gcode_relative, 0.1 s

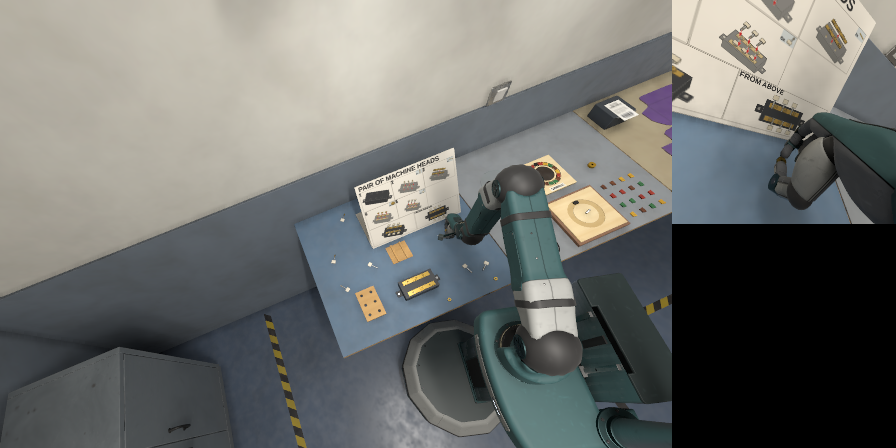R 39 -499 41, 12 -3 -99, -24 -97 0, 2, tips 18 34 106, 19 57 108, 6 44 65. Base. Camera 409 46 1205, 6 -50 -87, -98 12 -13

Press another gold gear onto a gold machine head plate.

G91 G1 X17.9 Y11.3 Z2.5 A-0.1 B0.1 C2.2 S0.1
